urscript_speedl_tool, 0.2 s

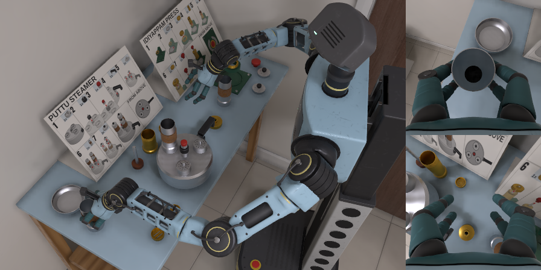R -42 1102 1071, -56 83 -1, -2 0 100, 66, tips 18 -41 131, 19 41 131, -19 41 131, -19 -41 131. L -355 1179 608, -60 79 13, 21 0 98, 42, tips 19 29 131, 19 -29 131, -19 -29 131, -19 29 131. Base. Camera 2022, 0 79 62, 100 0 0

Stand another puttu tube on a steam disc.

speedl(in_tool([0.000, 0.000, 0.000, 0.00, 0.00, 0.00]), a=5) # right
rq_move(104) # right
set_thumb([0.000, 0.000, 0.000]) # right
set_index([0.000, 0.000, 0.000]) # right
set_middle([0.000, 0.000, 0.000]) # right
set_ring([0.000, 0.000, 0.000]) # right
speedl(in_tool([0.026, 0.025, -0.074, -0.02, -0.02, 0.04]), a=5) # left
rq_move(193) # left
set_thumb([0.000, 0.000, 0.000]) # left
set_index([0.000, 0.000, 0.000]) # left
set_middle([0.000, 0.000, 0.000]) # left
set_ring([0.000, 0.000, 0.000]) # left
set_base([0.000, 0.000, 0.00])
